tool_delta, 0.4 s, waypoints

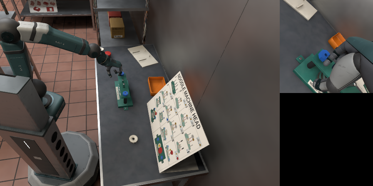R -99 773 857, 0 100 0, 94 0 35, 23, tips 15 19 124, 15 71 125, 6 43 74. Base. Camera 883, 5 73 68, 100 -7 0

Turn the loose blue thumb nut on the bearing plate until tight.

R520504500500500495502t500500500i500505501m500500500 B500500500
